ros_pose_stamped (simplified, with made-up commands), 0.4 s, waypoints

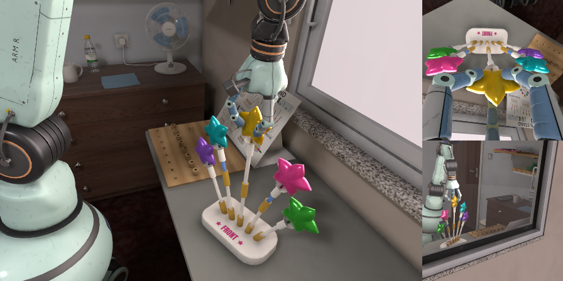R 294 -317 371, 6 9 -99, 59 80 10, 39, tips 0 -26 145, 21 13 145, -29 16 147. Base. Camera -148 -546 652, 66 51 -56, 62 -78 3
pose: {position: {x: 0.2940, y: -0.3167, z: 0.3709}, orientation: {x: 0.313, y: 0.948, z: 0.051, w: 0.013}}
gripper: {position: 0.0391}
thumb: {thumb_x: 0.0000, thumb_y: -0.0256, thumb_z: 0.1453}
index: {index_x: 0.0209, index_y: 0.0125, index_z: 0.1450}
middle: {middle_x: -0.0286, middle_y: 0.0158, middle_z: 0.1470}
base: {forward: 0.0000, left: 0.0000, turn_left: 0.000}

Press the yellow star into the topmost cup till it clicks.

pose: {position: {x: 0.2940, y: -0.3166, z: 0.3708}, orientation: {x: 0.313, y: 0.948, z: 0.051, w: 0.012}}
gripper: {position: 0.0653}
thumb: {thumb_x: 0.0000, thumb_y: -0.0405, thumb_z: 0.1467}
index: {index_x: 0.0350, index_y: 0.0201, index_z: 0.1466}
middle: {middle_x: -0.0356, middle_y: 0.0209, middle_z: 0.1469}
base: {forward: -0.0001, left: 0.0000, turn_left: 0.000}
